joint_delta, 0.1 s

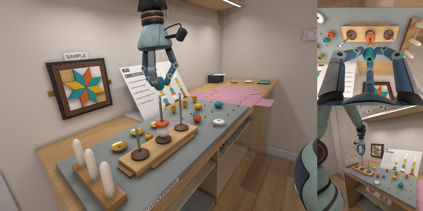R joints -13 11 112 -2 50 -46, 405 98 1034, -1 1 -100, 50 87 0, 28, tips 0 -24 146, 18 10 146, -19 10 146. Torso joints 287. Base. Camera 87 421 1109, 68 -67 -31, -72 -69 -9

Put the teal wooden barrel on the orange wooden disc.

R501506501501493498485t500505498i493496497m507496497 B500500500
